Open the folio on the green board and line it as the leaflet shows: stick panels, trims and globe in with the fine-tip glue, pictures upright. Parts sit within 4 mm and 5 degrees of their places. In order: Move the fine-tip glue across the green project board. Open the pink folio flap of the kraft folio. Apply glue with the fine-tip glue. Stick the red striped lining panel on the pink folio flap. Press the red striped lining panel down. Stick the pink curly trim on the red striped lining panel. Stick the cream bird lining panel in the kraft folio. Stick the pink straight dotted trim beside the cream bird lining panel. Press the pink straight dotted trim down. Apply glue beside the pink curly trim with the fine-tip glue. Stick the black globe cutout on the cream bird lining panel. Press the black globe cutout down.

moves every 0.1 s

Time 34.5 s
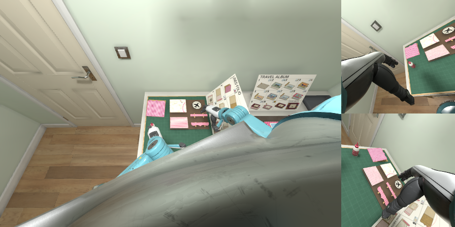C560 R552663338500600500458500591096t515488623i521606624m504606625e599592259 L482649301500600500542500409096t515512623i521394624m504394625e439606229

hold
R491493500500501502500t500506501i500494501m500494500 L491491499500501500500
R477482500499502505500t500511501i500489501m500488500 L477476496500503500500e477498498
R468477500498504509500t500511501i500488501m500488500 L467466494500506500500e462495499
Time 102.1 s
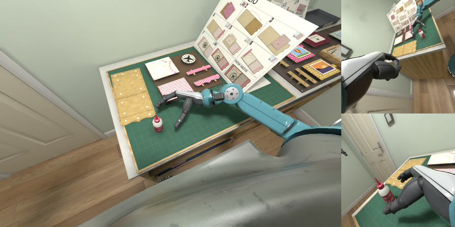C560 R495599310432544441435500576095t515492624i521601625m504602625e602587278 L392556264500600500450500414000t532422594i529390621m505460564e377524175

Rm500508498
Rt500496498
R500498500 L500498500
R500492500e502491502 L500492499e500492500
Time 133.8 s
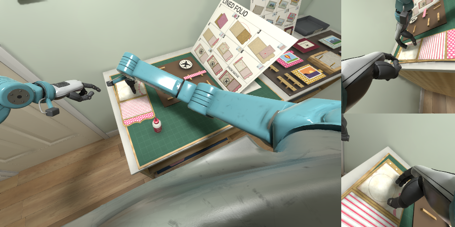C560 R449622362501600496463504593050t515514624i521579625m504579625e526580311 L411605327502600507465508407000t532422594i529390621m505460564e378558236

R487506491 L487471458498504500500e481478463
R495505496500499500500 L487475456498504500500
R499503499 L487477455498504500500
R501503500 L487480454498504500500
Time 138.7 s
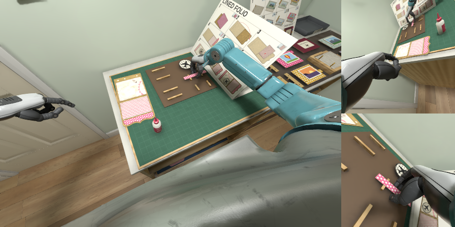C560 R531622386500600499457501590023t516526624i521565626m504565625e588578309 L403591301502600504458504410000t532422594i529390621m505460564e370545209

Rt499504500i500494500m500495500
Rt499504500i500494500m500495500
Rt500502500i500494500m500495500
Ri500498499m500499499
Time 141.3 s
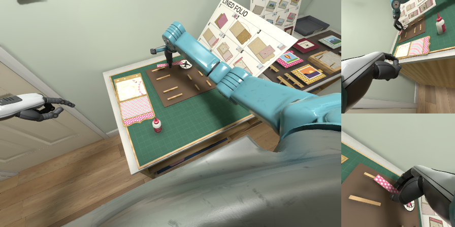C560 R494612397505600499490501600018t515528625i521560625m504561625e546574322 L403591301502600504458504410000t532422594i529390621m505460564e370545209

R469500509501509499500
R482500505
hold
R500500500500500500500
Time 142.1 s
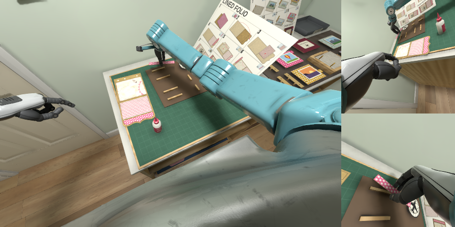C560 R485612399506600499498501600018t515528625i521560625m504561625e535569323 L403591301502600504458504410000t532422594i529390621m505460564e370545209

B500500527
B499500544
B499500555
B499500560
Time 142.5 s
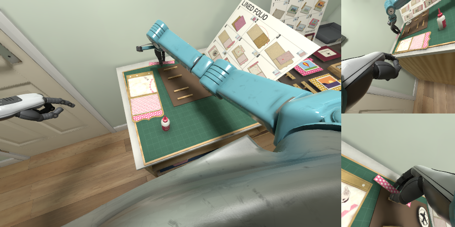C560 R486612399506600499498501600018t515528625i521560625m504561625e535569323 L403591301502600504458504410000t532422594i529390621m505460564e370545209

B499500558
B499500549
B499501534
B500501516
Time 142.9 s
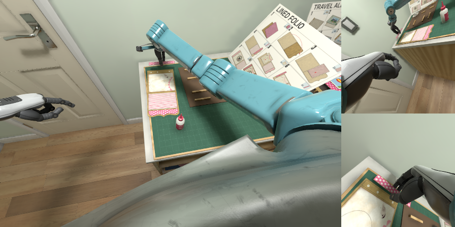C560 R486612399507600499498501600018t515528625i521560625m504561625e535569323 L403591301502600504458505410000t532422594i529390621m505460564e370545209

hold
hold
hold
hold
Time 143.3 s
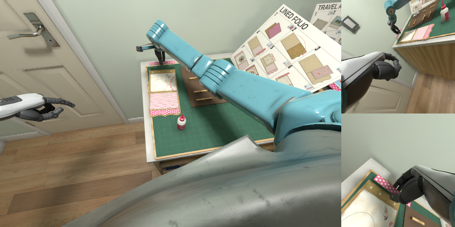C560 R486612399506600499498501600018t515528625i521560625m504561625e535569323 L403591301502600504458504410000t532422594i529390621m505460564e370545209

hold
hold
R501508501
R502516501
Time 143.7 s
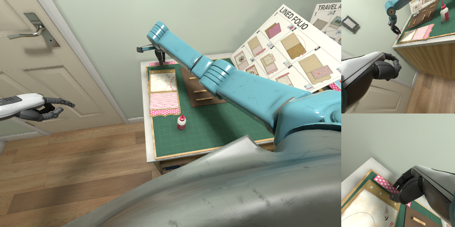C560 R486614399506600499498501600018t515528625i521560625m504561625e535569323 L403591301502600504458504410000t532422594i529390621m505460564e370545209

R502518500500501500500
R502514500
R501509500
hold
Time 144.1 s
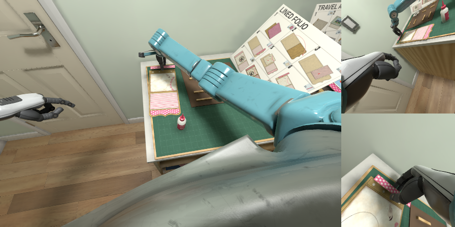C560 R486619399506600499499501600018t515528625i521560625m504561625e534571322 L403591301502600504458504410000t532422594i529390621m505460564e370545209

hold
hold
R500503499501499501500
R499505498501498502500
R499507497500497503500
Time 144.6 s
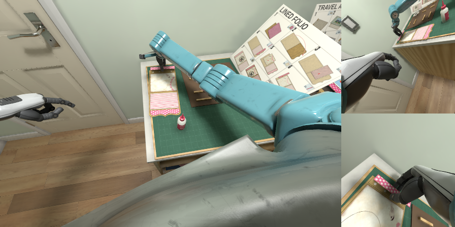C560 R486621399504600500497500600018t515528625i521560625m504561625e535572321 L403591301502600504458504410000t532422594i529390621m505460564e370545209

R498506497500497503500
R499506498500498502500
R500504499t500502499i500499500
R500503500t500501500
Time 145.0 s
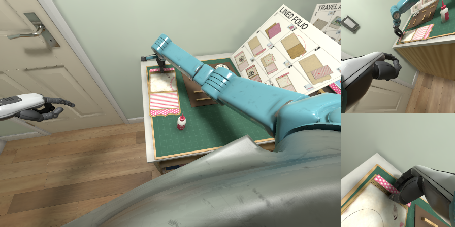C560 R486623398502600500495500600018t515528625i521561626m504561625e537574320 L403591301502600504458504410000t532422594i529390621m505460564e370545209

Rt500499500i500501500m500501500
Rt500498500i500501500m500502500
R500500500t500498500i500502500m500503500
Rt500497500i500503500m500503500
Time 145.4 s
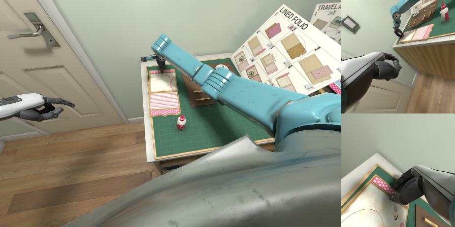C560 R486623398502600500495500600021t515526625i521562626m504564625e537574320 L403591301502600504458504410000t532422594i529390621m505460564e370545209

Rt500495500i500508500m500506500
Rt500497500m500506500
Rt500499500
hold
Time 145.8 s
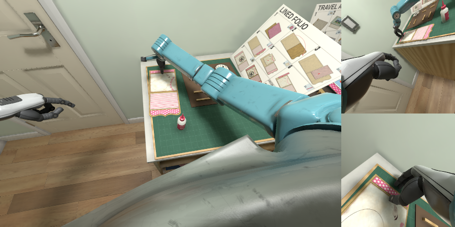C560 R486623398502600500495500600031t515523625i521569626m504570625e537574320 L403591301502600504458504410000t532422594i529390621m505460564e370545209

R500499500
R500496500
R500493498
R500495489498502501500
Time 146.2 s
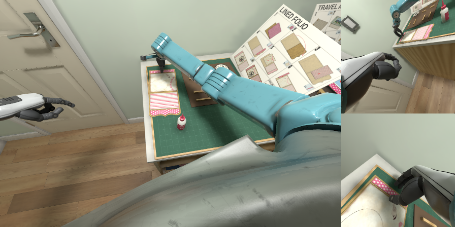C560 R485621397502600500495500600031t515523625i521570626m504570625e537574320 L403591301502600504458504410000t532422594i529390621m505460564e370545209

R500500481496503502500
R500504485
R499506493
R499505498
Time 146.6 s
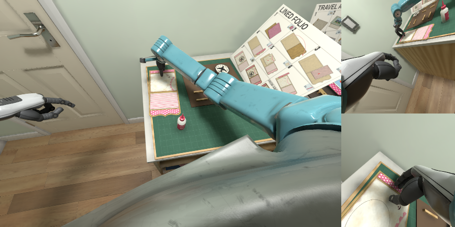C560 R485623392500600497498503600031t515523625i521570626m504570625e539578318 L403591301502600504458504410000t532422594i529390621m505460564e370545209

R499504499
R500503500
hold
R500502500
hold
Ri500501500
hold
R501500500
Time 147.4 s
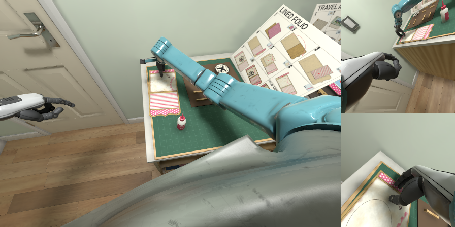C560 R485624392500600497497503600031t515523625i521569625m504570625e539578318 L403591301502600504458504410000t532422594i529390621m505460564e370545209

R501495500
R502490498t500498500i500504500m500502500
R508485485500500504500t500493500i500508500m500508500
R517484470499499509500t500488500i500512500m500512500
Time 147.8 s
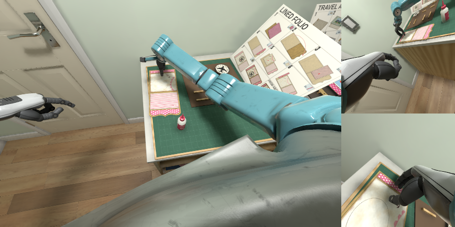C560 R487620389498600497497503600036t515521625i521573625m504573625e543580318 L403591301502600504458504410000t532422594i529390621m505460564e370545209

R524486463499499514500e551524482
R525488462498499517500i500505500
R526491460498498518500
R528492458498498518500
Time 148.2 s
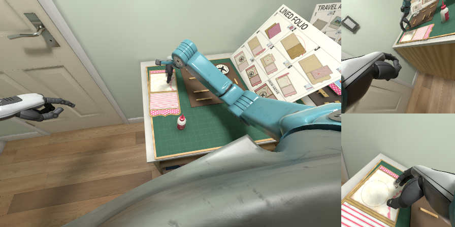C560 R496615373476597495495503600055t515512625i521582625m504582625e565589308 L403591301502600504458504410000t532422594i529390621m505460564e370545209

R529493456498498519500
R529493455498498519500
R528495454498498519500
R528496453498498519500
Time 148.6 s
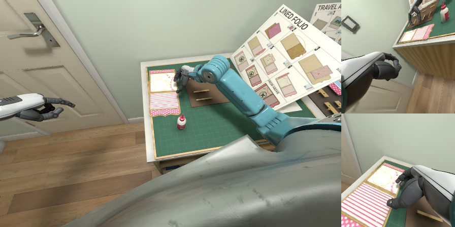C560 R507612355451587493491503600056t515511625i521582625m504582625e587594289 L403591301502600504458504410000t532422594i529390621m505460564e370545209

R527497453498498519500
R526498454498498519500
R523500455498498519500
R521501456499497519500
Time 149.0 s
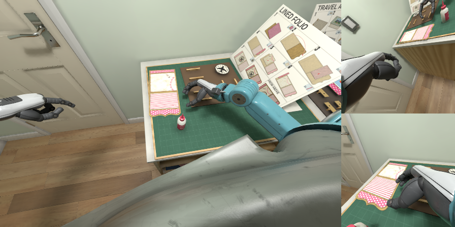C560 R517610335430570489487503599056t515511625i521582625m504582625e605588264 L403591301502600504458504410000t532422594i529390621m505460564e370545209

R518501459499497519500
R515502463499498518500
R510503469499499515500
R507504476498500510500e523465502
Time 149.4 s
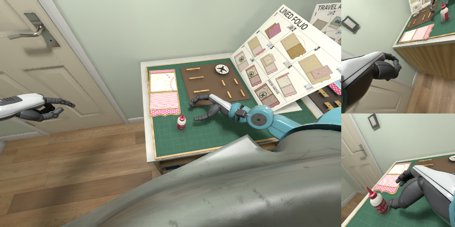C560 R523610319415550486483500599056t515511625i521582625m504582625e618572252 L403591301502600504458504410000t532422594i529390621m505460564e370545209

R505504480498500507500e502492483
R502502487499500505500
hold
hold
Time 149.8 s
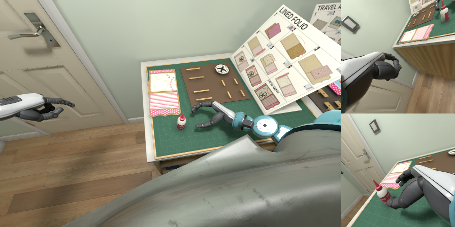C560 R524611313411544485484500599056t515511625i521582625m504582625e618571246 L403591301502600504458504410000t532422594i529390621m505460564e370545209

hold
hold
R492504498t500501500i500499500m500499500
R484509496
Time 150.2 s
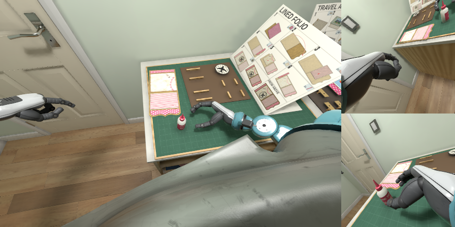C560 R523611313411544485484500599055t515511625i521582625m504582625e618571247 L403591301502600504458504410000t532422594i529390621m505460564e370545209

R481509496
R483508496
R486507497
R487507498
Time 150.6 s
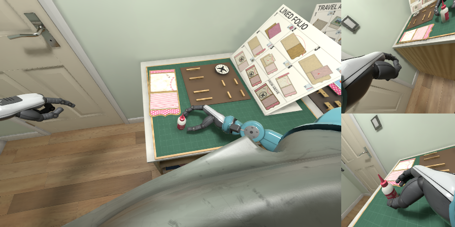C560 R515615311411544485483500599054t515512625i521581625m504582625e613578246 L403591301502600504458504410000t532422594i529390621m505460564e370545209

R487506498
R488506497
R493504499
hold
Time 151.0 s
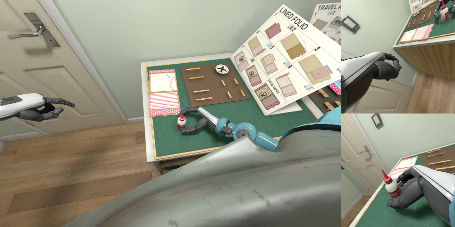C560 R511618310411544485484500599054t515512625i521581625m504582625e607584243 L403591301502600504458504410000t532422594i529390621m505460564e370545209

R500500500
Rt500502500i500497500m500497500
Rt500505500i500495500m500495500
Ri500495500
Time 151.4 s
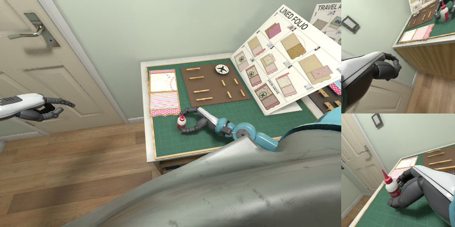C560 R511618310411544485483500599048t515515625i521578625m504578625e607584243 L403591301502600504458504410000t532422594i529390621m505460564e370545209

Rt500504500i500495500m500495500
Rt500504500i500495500m500495500
Rt500504500i500495500m500495500
Rt500505500i500495500m500495500
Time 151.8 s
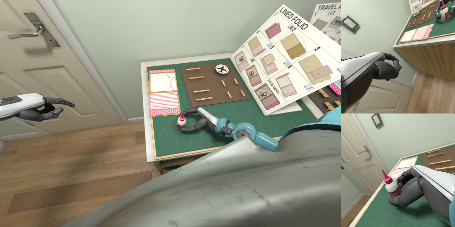C560 R511618310411544485484500599037t515519625i521572625m504572625e607584243 L403591301502600504458504410000t532422594i529390621m505460564e370545209

Rt500505500i500495500m500495500
Rt500505500i500495500m500495500
Rt500506500i500494500m500495500
Rt500501500i500499500m500498500
Rt500506499i500497499
Rt501510497i500495498m500499499
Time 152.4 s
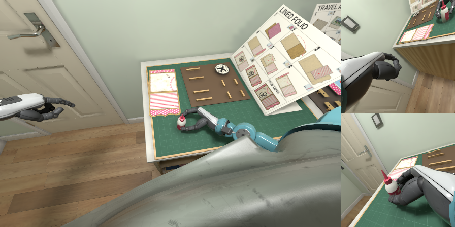C560 R511617310411544485484500599030t515522625i521568626m504568626e607584243 L403591301502600504458504410000t532422594i529390621m505460564e370545209

hold
Rt501510498i500493499m500496499
hold
hold
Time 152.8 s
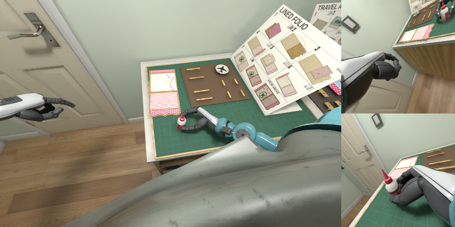C560 R511618310411544485483500599029t515524624i522568626m504568625e607584243 L403591301502600504458504410000t532422594i529390621m505460564e370545209

Ri499493498
hold
R500499500
R500494500
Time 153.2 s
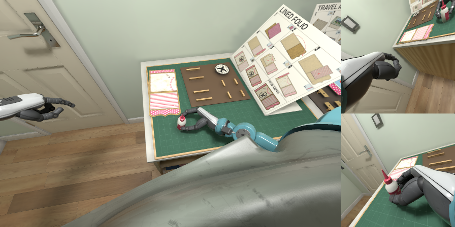C560 R511617310411544485483500599029t515523625i521567626m504567625e607584243 L403591301502600504458504410000t532422594i529390621m505460564e370545209

R499488501502499500500
R495486506509497497500
R492487512517494494500
R490488514523491492500
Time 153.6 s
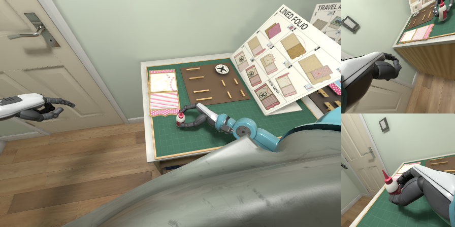C560 R509612313414549487479489597029t515523625i521567625m504567625e606585245 L403591301502600504458504410000t532422594i529390621m505460564e370545209

R490490513525490492500
R490491513526490492500
R489492513526491492500
R489492514526491492500
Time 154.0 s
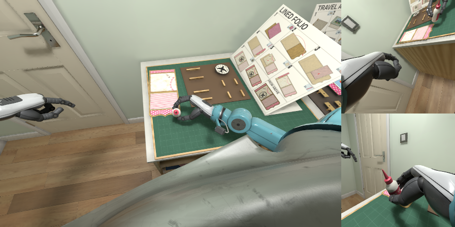C560 R505609319422563497462458582029t515523625i521567625m504567625e609585258 L403591301502600504458504410000t532422594i529390621m505460564e370545209

R489492515525491491500
R488494515525490491500
R487494515525490491500
R488495516526490492500
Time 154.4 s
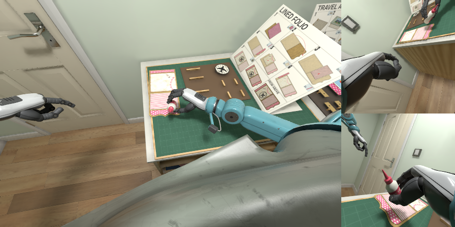C560 R500607326430571511445437555029t515523625i521567625m504567625e609583272 L403591301502600504458504410000t532422594i529390621m505460564e370545209

R488496517526491492500
R487496517525491491500
R487496516525490491500
R487497517526490492500
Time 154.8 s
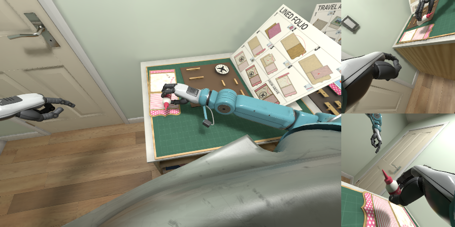C560 R495605334437572529431430521029t515523625i521567625m504567625e607578287 L403591301502600504458504410000t532422594i529390621m505460564e370545209

R487498517525490492500
R487499517525490491500
R488500517525491491500
R488500517525491492500
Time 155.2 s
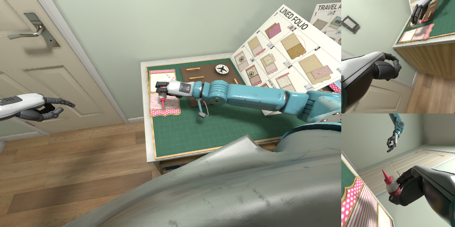C560 R489605342440565547423439485029t515523625i521567625m504567625e603572301 L403591301502600504458504410000t532422594i529390621m505460564e370545209

R487500517525490492500
R488501517526490491500
R488502517526490491500
R488502517525490491500
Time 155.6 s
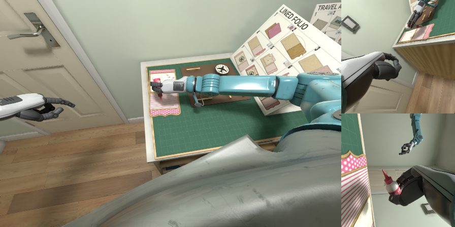C560 R484605350439551560421460454029t515523625i521567625m504567625e597565312 L403591301502600504458504410000t532422594i529390621m505460564e370545209

R488502517525491491500
R489503516525491491500
R490504515525490491500
R490504515525490491500t499510498
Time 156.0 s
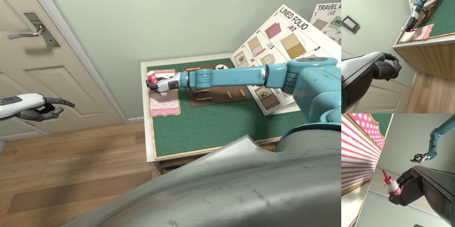C560 R479605357435535568426492433029t515523625i521567625m504567625e590561320 L403591301502600504458504410000t532422594i529390621m505460564e370545209

R490505514525491492500
R491505514526491492500
R492505514525491491500
R491506515524491491500
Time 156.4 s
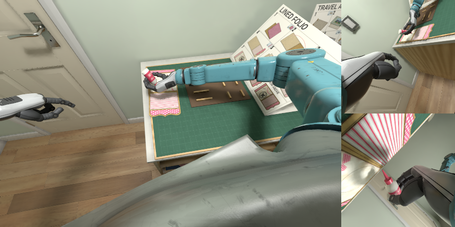C560 R475607363429517568437527427029t514523625i521567625m504567626e583559324 L403591301502600504458504410000t532422594i529390621m505460564e370545209

R492507514521492492500
R495505509513495495500
hold
R500500500
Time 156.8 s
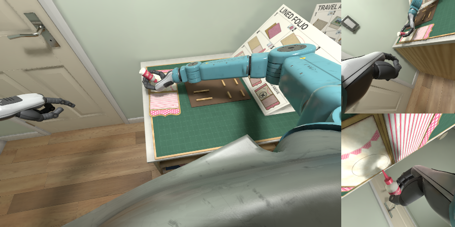C560 R472608367424509565445547430029t514523625i521567625m504567626e579558326 L403591301502600504458504410000t532422594i529390621m505460564e370545209

hold
R499501500
R497507498501500498500t501510498i500494499m501496498
R496514495502499497500
R497513496501499497500
